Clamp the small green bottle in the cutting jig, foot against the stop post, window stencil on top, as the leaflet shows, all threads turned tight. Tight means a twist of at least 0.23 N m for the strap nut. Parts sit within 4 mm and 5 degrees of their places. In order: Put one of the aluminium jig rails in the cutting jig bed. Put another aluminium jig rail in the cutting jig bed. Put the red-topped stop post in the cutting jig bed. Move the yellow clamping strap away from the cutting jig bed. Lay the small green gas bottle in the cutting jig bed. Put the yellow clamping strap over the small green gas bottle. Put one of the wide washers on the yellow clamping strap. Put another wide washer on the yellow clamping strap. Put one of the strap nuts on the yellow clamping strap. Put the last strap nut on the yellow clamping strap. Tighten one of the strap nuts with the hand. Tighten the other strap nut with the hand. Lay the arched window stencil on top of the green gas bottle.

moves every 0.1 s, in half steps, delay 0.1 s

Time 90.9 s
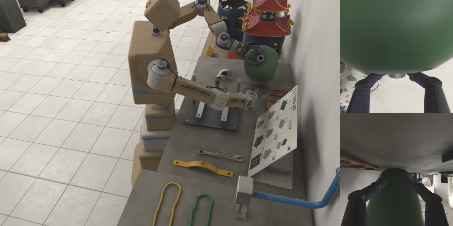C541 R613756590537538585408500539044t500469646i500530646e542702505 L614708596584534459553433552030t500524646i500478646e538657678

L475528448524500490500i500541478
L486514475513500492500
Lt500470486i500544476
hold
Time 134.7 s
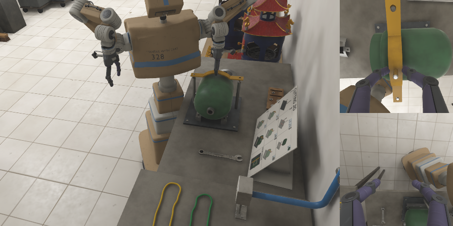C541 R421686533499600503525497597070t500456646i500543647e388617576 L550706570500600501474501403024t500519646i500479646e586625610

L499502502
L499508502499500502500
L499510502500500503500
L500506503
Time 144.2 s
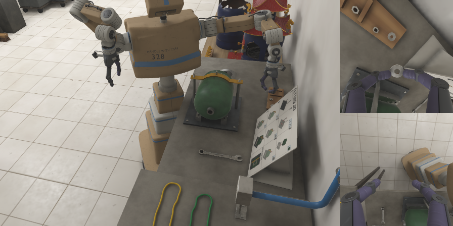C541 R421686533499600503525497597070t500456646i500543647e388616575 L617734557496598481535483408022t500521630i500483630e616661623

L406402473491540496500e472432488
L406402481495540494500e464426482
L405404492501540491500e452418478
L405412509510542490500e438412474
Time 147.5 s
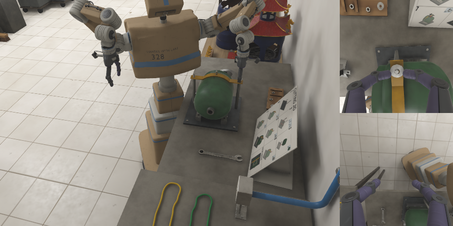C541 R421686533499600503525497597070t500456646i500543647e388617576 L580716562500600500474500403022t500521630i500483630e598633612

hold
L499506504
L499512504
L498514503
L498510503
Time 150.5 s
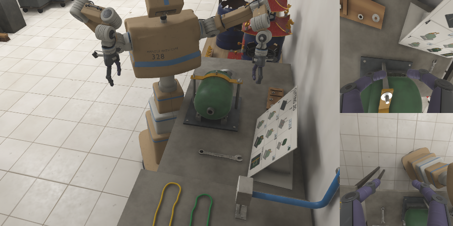C541 R421686533499600503525497597070t500456646i500543647e388617575 L602719555491597476504477403040t500529630i500472631e612646625

L584596520518460498500e510558465
L585598525521458498500e501550457
L585598528521460498500e496552451
L584596530521460495500e491554447
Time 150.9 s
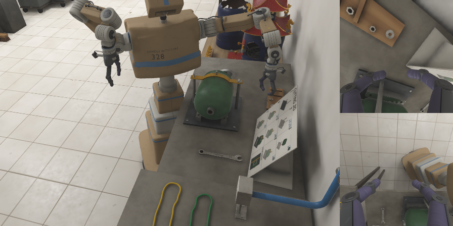C541 R421686533499600503525497597070t500456646i500543647e388617576 L619740558495599487532489406040t500529630i500472631e614658619

L575588528519462494500e487560445
L549556520512474494500
L518520510
hold
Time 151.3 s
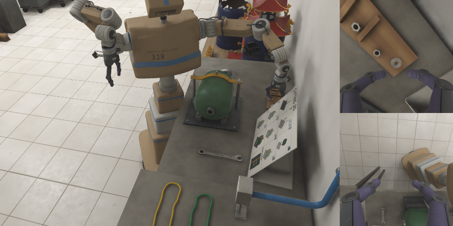C541 R421686532499600503525497597070t500456646i500543647e388617576 L634758563499600500554500416040t500529630i500472631e612668609

hold
hold
hold
hold
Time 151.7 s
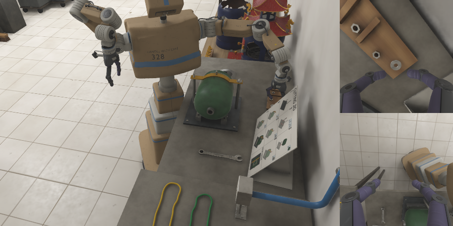C541 R421686533499600503525497597070t500456646i500543647e388617576 L635758563500600500554500416040t500529630i500472631e612668609

L496496502
hold
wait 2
L494522501
L492546501
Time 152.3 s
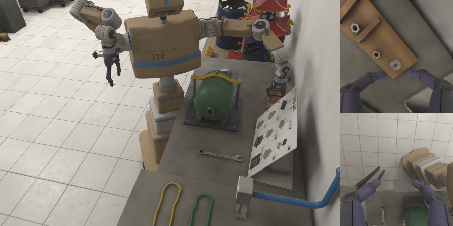C541 R421686533499600503525497597070t500456646i500543647e388617576 L635758563500600500554500416040t500529630i500472631e612668609

L493550503e496538488
Re505500496 L496532502500500500500e495532489
L498518503
hold
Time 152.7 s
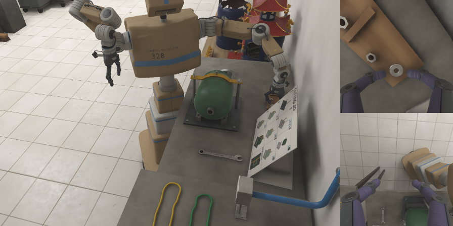C541 R421686532499600503525497597070t500456646i500543647e388616575 L634767563500600500554500416040t500529630i500472631e612674608

Li500499501
hold
Lt500494501i500504501
hold
hold
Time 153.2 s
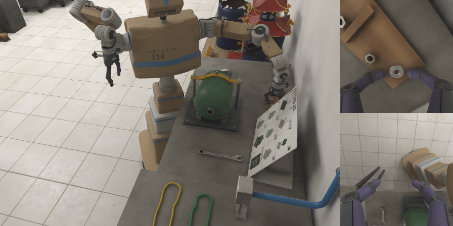C541 R421686533499600503525497597070t500456646i500543647e388617576 L634768563500600500554500416038t500528630i500473630e612675608

Li500504501
Li500504501
Lt500498501i500504501
Lt500497500i500504500
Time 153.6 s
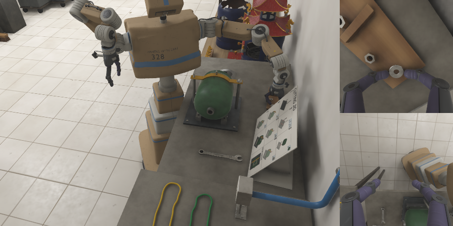C541 R421686533499600503525497597070t500456646i500543647e388617576 L634768563500600500554500416028t500523630i500478630e612675608

Lt500497500i500504500
Lt500497500i500504500
Lt500497501i500504501
Lt500501500i500501500
Lt500499499i500504498
L498500503
L499492502t500497500i500505499
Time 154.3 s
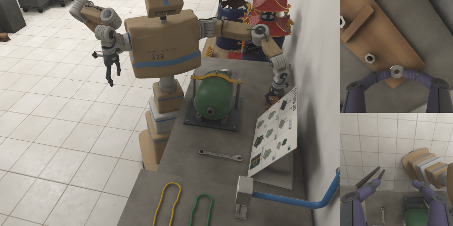C541 R421686533499600503525497597070t500456646i500543647e388617576 L634768563500600500554500416022t500521629i500482630e612675608

L499480502t500497500
L499458502
L498442503t500496498i500505498
L496456502
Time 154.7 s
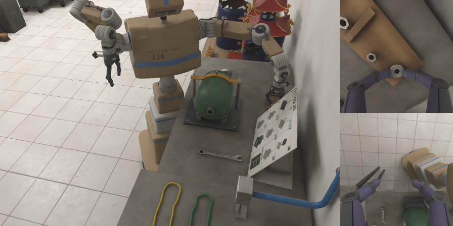C541 R421686533499600503525497597070t500456646i500543647e388617576 L634764563500600500554500416022t500521630i500483630e612673608

L496480502
hold
hold
L464460489494532501500
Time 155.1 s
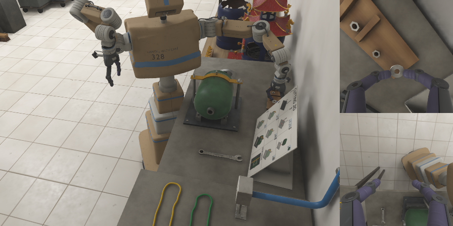C541 R421686533499600503525497597070t500456646i500543647e388617576 L634759563500600500554500416022t500521630i500482630e612670609

L428422477487562501500
L413400468484576499500
L412402465485576497500
L412404462488576496500
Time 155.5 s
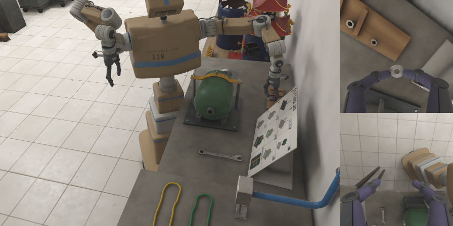C541 R421686533499600503525497597070t500456646i500543647e388617576 L623747558499600493522493403022t500521630i500482630e614663615

L413406461489574495500e473436486
L410406461492576494500e465430480
L408406467493576493500e460434477
L401410474495576494500e454434478
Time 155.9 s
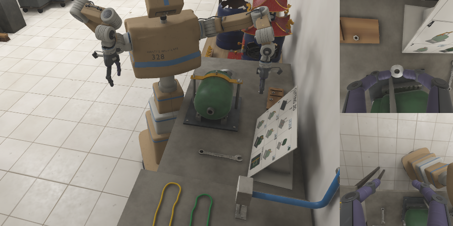C541 R421686533499600503525497597070t500456646i500543647e388617576 L605727550498599485468485406022t500521630i500482630e609651614

L397416484496576492500e448432480
L390424496497578490500
L385434510499578492500
L381444519501580491500e449450489
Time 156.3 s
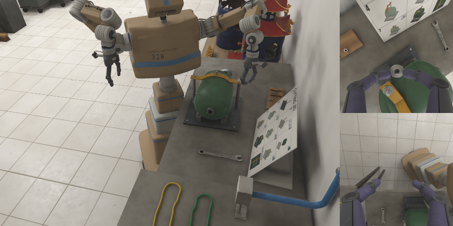C541 R421686533499600503525497597070t500456646i500543647e388617576 L584710546496599484422486438022t500521630i500482630e600637610

L380452528503578492500e440444495
L377460536503578492500e439450496
L379470544503580492500
L380482553503582492500
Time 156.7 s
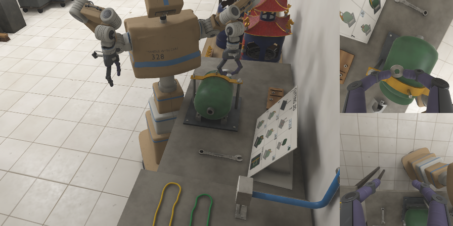C541 R421686533499600503525497597070t500456646i500543647e388617576 L559700551495599488401494490022t500521630i500482630e588626610

L387494560506580492500
L394506567507580493500
L399518574507580493500
L406530578509582494500
